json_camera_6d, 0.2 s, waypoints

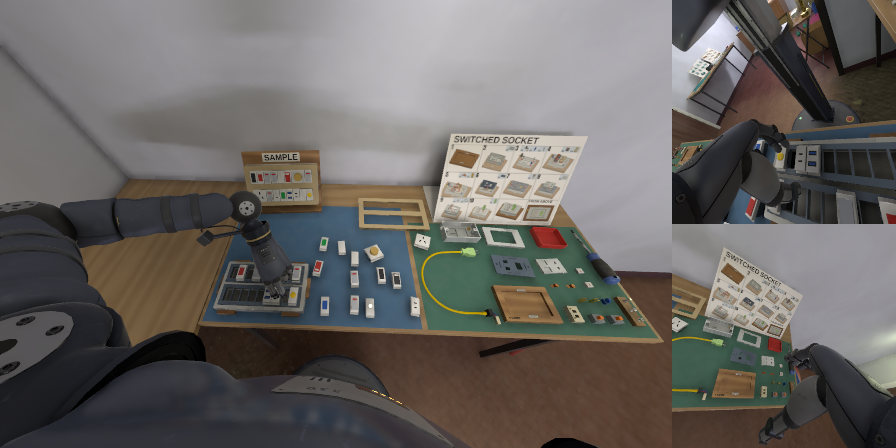R 528 86 317, 0 60 80, 46 -71 53, 96, tips 15 -12 123, 21 106 124, 4 106 125, -13 107 122, -28 104 102. L -164 156 601, 1 60 80, -50 -69 52, 53, tips 15 -13 125, 24 -81 126, 6 -81 126, -10 -39 63, -21 -39 57. Base. Camera 656, 0 -60 -80
{"right": {"position": [0.528, 0.086, 0.317], "rotation": [-0.889, -0.366, 0.275, 0.458, -0.712, 0.533], "gripper": 0.096, "thumb": [0.015, -0.012, 0.123], "index": [0.021, 0.106, 0.124], "middle": [0.004, 0.106, 0.125], "ring": [-0.013, 0.107, 0.122], "little": [-0.028, 0.104, 0.102]}, "left": {"position": [-0.164, 0.156, 0.601], "rotation": [-0.866, 0.406, -0.292, -0.500, -0.694, 0.519], "gripper": 0.053, "thumb": [0.015, -0.013, 0.125], "index": [0.024, -0.081, 0.126], "middle": [0.006, -0.081, 0.126], "ring": [-0.010, -0.039, 0.063], "little": [-0.021, -0.039, 0.057]}, "base": [0.000, 0.000, 0.000]}

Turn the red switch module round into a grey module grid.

{"right": {"position": [0.528, 0.087, 0.317], "rotation": [-0.889, -0.366, 0.275, 0.458, -0.712, 0.533], "gripper": 0.096, "thumb": [0.015, -0.012, 0.123], "index": [0.021, 0.106, 0.124], "middle": [0.004, 0.106, 0.125], "ring": [-0.013, 0.107, 0.122], "little": [-0.028, 0.104, 0.102]}, "left": {"position": [-0.151, 0.150, 0.606], "rotation": [-0.675, 0.596, -0.435, -0.738, -0.541, 0.404], "gripper": 0.054, "thumb": [0.015, -0.013, 0.125], "index": [0.024, -0.081, 0.126], "middle": [0.006, -0.081, 0.126], "ring": [-0.010, -0.039, 0.064], "little": [-0.021, -0.039, 0.058]}, "base": [0.000, 0.000, 0.000]}
